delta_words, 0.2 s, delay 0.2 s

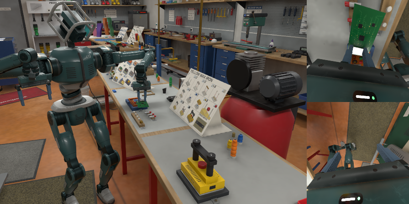R -552 391 1063, 0 100 0, -76 0 -65, 110. L -79 546 1473, 0 100 1, -98 0 -19, 29. Base. Camera 622, 0 36 93, 100 1 0

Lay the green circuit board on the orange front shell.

R left 1 tipaway 0 L left 1 up 1 tipaway 0 close 29 B426492589
